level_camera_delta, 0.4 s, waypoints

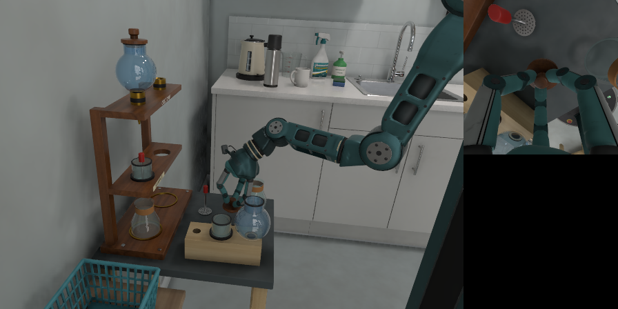R 29 515 859, -20 98 2, 97 20 15, 15, tips 0 -16 152, 15 8 152, -13 8 152. Camera 588, 2 40 92, 100 -5 0

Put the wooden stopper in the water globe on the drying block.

R511434460501486497485t500510496i487492493m512494493
